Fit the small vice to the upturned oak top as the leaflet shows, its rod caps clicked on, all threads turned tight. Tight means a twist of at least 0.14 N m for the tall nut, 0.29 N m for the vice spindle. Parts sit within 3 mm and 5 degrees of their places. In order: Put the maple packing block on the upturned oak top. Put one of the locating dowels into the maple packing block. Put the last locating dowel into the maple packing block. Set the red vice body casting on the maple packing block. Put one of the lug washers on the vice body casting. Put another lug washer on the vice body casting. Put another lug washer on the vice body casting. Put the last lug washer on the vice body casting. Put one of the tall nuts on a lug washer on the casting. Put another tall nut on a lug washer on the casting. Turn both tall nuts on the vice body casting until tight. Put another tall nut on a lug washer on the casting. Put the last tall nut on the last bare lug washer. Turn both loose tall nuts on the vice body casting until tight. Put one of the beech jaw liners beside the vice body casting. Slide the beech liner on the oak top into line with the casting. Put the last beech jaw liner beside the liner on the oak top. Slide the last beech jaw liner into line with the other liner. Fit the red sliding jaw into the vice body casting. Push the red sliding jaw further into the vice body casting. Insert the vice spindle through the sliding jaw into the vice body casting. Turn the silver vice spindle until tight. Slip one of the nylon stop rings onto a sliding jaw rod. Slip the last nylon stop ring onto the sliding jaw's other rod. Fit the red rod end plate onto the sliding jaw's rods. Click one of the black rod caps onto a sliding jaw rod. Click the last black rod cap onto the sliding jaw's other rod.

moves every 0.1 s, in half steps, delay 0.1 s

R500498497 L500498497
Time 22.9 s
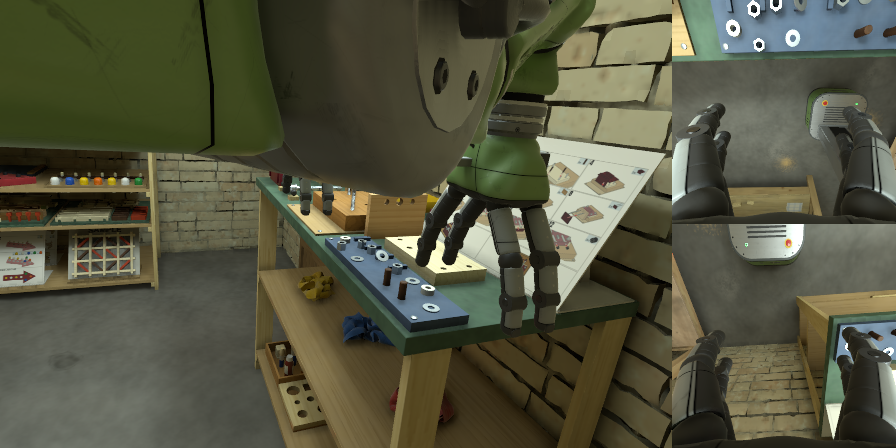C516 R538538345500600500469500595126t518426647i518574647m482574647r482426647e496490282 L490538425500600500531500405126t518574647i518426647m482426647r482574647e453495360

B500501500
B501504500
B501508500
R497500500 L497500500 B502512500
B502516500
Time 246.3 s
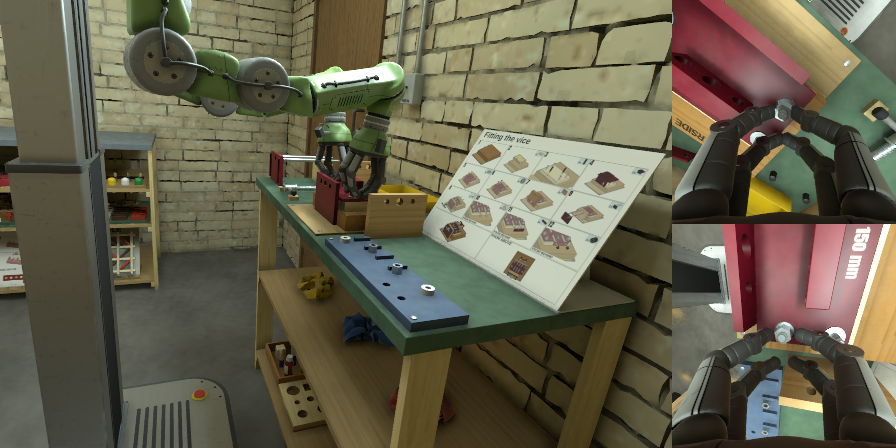C516 R518548490484599499588514545025t520480647i518520647m482514646r482486646e462493452 L504549536508599487418514556011t518512645i518486646m482495645r482504645e425501529

R502504501511468496500t499502500 L500498497500516493500
R500502500507480498500m500502500r500498500
L498498499t500482492i501537476
hold
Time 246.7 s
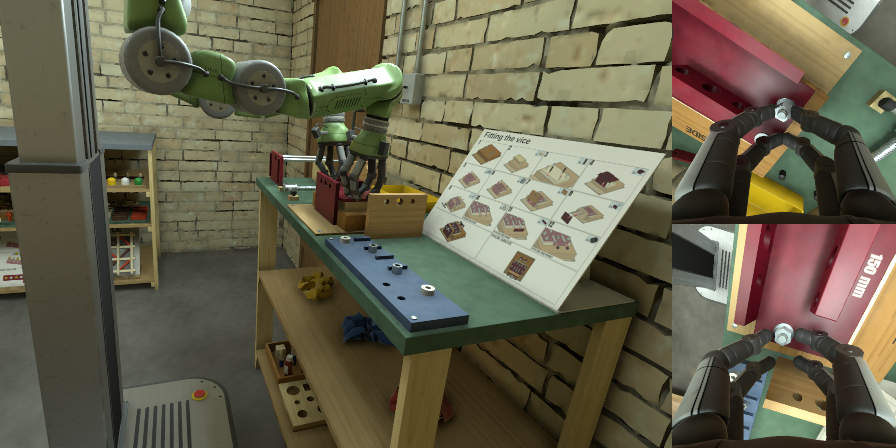C516 R519549491487599503578509562023t518480646i518519647m482519646r482481646e461494450 L505549536510599487424516563011t518512645i518486646m482495645r482504645e424502529

hold
L498498499500498500500t500491496i500521490m500518490r500482490
L497496500499488504500t499500500i500500501m500501500r500499500
L493488502498454516500t500501500i500499500m500499500r500501500e518482503
Re502500501 L490480503497418528500t500502500i500499499m500499500r500501500e529464504
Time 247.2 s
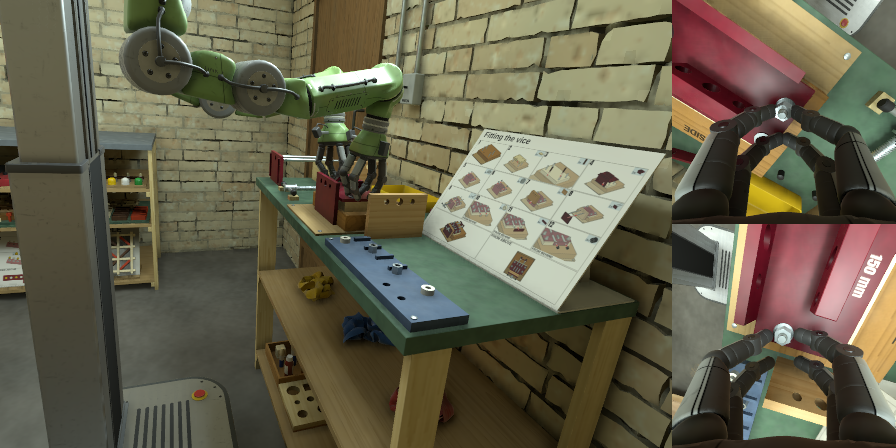C516 R519549491487599502578509562022t518480646i518519647m482519646r482481646e461494450 L505548536509599488422515560012t519513645i518485647m482494646r482505646e424501529

L488484503501400536500i500499498m500499499r500501499
L487494500505398536500t500502499i500498499m500498499r500502499
L485504496511398536500t500504501i500497500m500491500r500509500
L486506495513406532500m500490501r500512501
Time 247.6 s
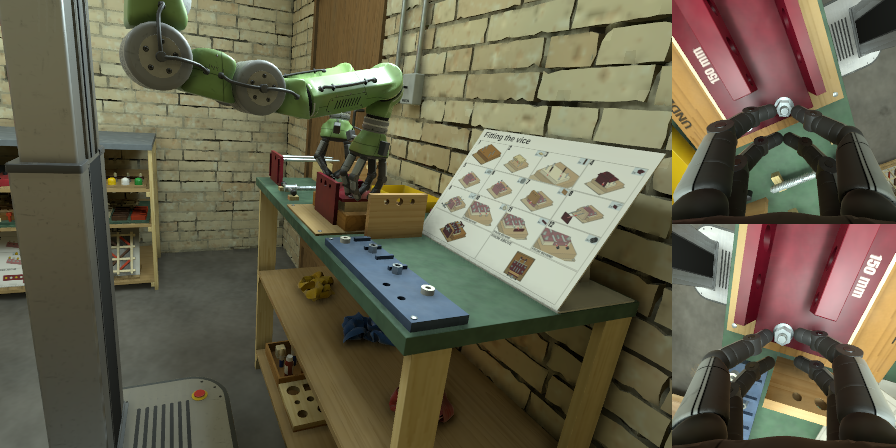C516 R519549491487599502578509562022t518480646i518519647m482519646r482481646e461494450 L502546537493599489400493499016t518515645i518483646m482492646r482507646e431492530

L490508497510438520500m500491501
L496508499t500501501
L497506500
L497500500500500500500
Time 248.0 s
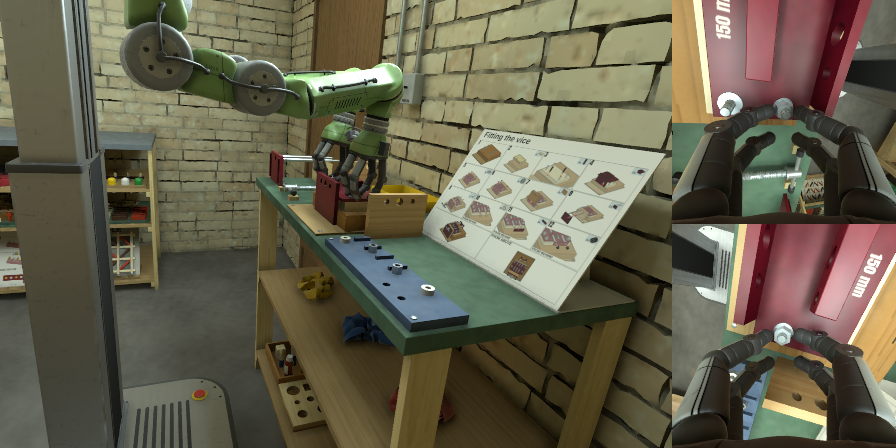C516 R519549491487599502578509562022t518480646i518519647m482519646r482481646e461494450 L500548536482598491413480454021t518519646i518482646m482482646r482518647e435487530

hold
L498500499i500499501
hold
hold
R496498499501500498500 L497500498
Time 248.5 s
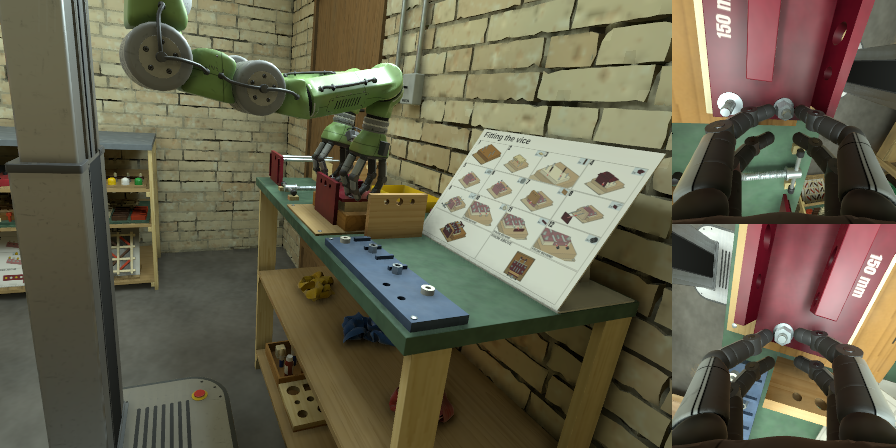C516 R519549491487599502578509562022t518480646i518519647m482519646r482481646e461494450 L500548536482598490413480454021t518519646i518482646m482481646r482519647e435487530

Li500498500
hold
Li500498500
Li500498501
L498500499
Rt500502500i500497500m500498500r500502500 Lt500498500i500500501m500502500r500497500
Rt500504500i500494500m500496500r500504500 Lt500496500i500503501m500505500r500495500
